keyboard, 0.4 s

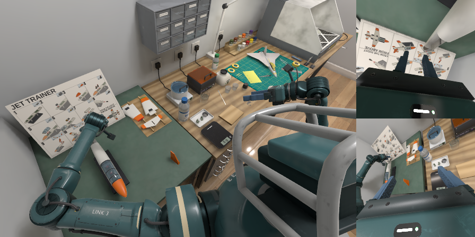R 308 473 497, -77 53 35, 60 43 67, 110. L -395 681 464, -45 81 38, -64 1 -77, 36. Base. Camera 1582, 2 78 62, 100 -2 0

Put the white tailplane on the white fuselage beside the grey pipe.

L> d55 r11 w25 k1 q16 l1 z13
